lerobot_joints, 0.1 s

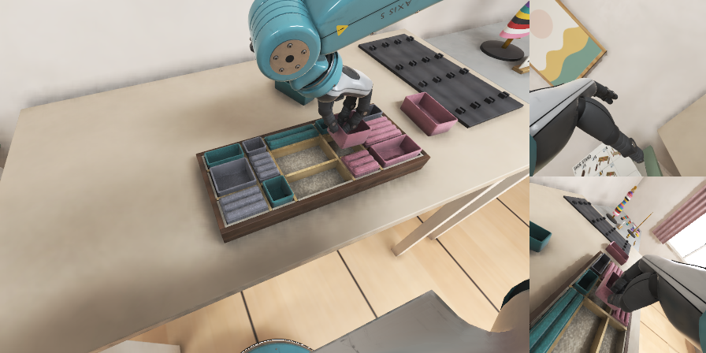R joints 139 33 -125 119 -83 107 -16, 459 -275 93, 0 -13 -99, 0 -99 13, 0, tips 15 39 124, 20 52 125, 3 52 125. L joints 30 109 36 133 82 -66 59, 460 302 376, 57 0 -82, -82 1 -57, 96, tips 15 12 123, 21 -106 124, 4 -106 125. Torso joints 171. Base. Head -22 54. Camera 198 -27 393, 55 -22 -81, -37 -93 0
{"right_j1.pos": 138.9, "right_j2.pos": 32.7, "right_j3.pos": -124.9, "right_j4.pos": 119.0, "right_j5.pos": -83.1, "right_j6.pos": 107.5, "right_j7.pos": -16.2, "right_grip.pos": 0, "right_thumb_x.pos": 14.9, "right_thumb_y.pos": 39.4, "right_thumb_z.pos": 123.7, "right_index_x.pos": 20.1, "right_index_y.pos": 52.0, "right_index_z.pos": 125.1, "right_middle_x.pos": 3.3, "right_middle_y.pos": 52.1, "right_middle_z.pos": 124.9, "left_j1.pos": 29.8, "left_j2.pos": 109.1, "left_j3.pos": 35.8, "left_j4.pos": 133.1, "left_j5.pos": 81.9, "left_j6.pos": -66.2, "left_j7.pos": 58.6, "left_grip.pos": 100, "left_thumb_x.pos": 15.2, "left_thumb_y.pos": 12.0, "left_thumb_z.pos": 123.1, "left_index_x.pos": 21.2, "left_index_y.pos": -105.7, "left_index_z.pos": 124.2, "left_middle_x.pos": 4.1, "left_middle_y.pos": -106.2, "left_middle_z.pos": 125.3, "t1.pos": 171.5, "forward.pos": 0.0, "left.pos": 0.0, "turn_left.pos": 0.0, "pan.pos": -21.9, "tilt.pos": 53.9}

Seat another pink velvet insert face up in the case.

{"right_j1.pos": 136.3, "right_j2.pos": 31.5, "right_j3.pos": -126.1, "right_j4.pos": 118.7, "right_j5.pos": -85.0, "right_j6.pos": 106.6, "right_j7.pos": -15.7, "right_grip.pos": 0, "right_thumb_x.pos": 17.1, "right_thumb_y.pos": 56.3, "right_thumb_z.pos": 117.3, "right_index_x.pos": 19.7, "right_index_y.pos": 39.7, "right_index_z.pos": 119.8, "right_middle_x.pos": 4.4, "right_middle_y.pos": 46.5, "right_middle_z.pos": 121.6, "left_j1.pos": 29.8, "left_j2.pos": 109.1, "left_j3.pos": 35.8, "left_j4.pos": 133.1, "left_j5.pos": 81.9, "left_j6.pos": -66.2, "left_j7.pos": 58.6, "left_grip.pos": 100, "left_thumb_x.pos": 15.1, "left_thumb_y.pos": 12.0, "left_thumb_z.pos": 123.1, "left_index_x.pos": 21.2, "left_index_y.pos": -105.7, "left_index_z.pos": 124.2, "left_middle_x.pos": 4.1, "left_middle_y.pos": -106.2, "left_middle_z.pos": 125.3, "t1.pos": 171.4, "forward.pos": 0.1, "left.pos": -0.2, "turn_left.pos": 0.0, "pan.pos": -21.9, "tilt.pos": 53.9}
